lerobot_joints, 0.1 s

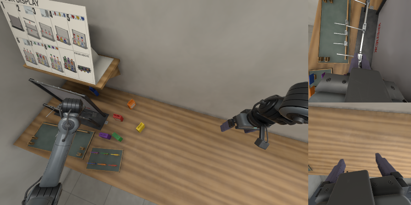R joints -34 127 24 125 -60 16 148, 391 -348 306, 0 0 -100, 0 -100 0, 94. L joints 2 30 0 110 10 -105 67, 454 475 177, 12 46 -88, 97 -25 0, 12. Torso joints 512. Head 4 62. Camera 224 4 826, 47 3 -88, 7 -100 0
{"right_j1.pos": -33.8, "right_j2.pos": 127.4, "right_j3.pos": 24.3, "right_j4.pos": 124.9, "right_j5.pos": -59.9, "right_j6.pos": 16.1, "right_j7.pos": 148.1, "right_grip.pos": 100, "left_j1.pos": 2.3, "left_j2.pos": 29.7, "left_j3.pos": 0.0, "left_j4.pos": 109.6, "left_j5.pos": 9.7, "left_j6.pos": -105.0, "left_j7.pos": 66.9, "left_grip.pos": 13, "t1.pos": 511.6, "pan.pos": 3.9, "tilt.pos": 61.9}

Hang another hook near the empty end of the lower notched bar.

{"right_j1.pos": -33.8, "right_j2.pos": 127.4, "right_j3.pos": 24.3, "right_j4.pos": 124.9, "right_j5.pos": -59.9, "right_j6.pos": 16.1, "right_j7.pos": 148.0, "right_grip.pos": 100, "left_j1.pos": 2.7, "left_j2.pos": 29.7, "left_j3.pos": -0.5, "left_j4.pos": 109.1, "left_j5.pos": 9.7, "left_j6.pos": -104.8, "left_j7.pos": 67.2, "left_grip.pos": 0, "t1.pos": 511.6, "pan.pos": 3.8, "tilt.pos": 61.9}
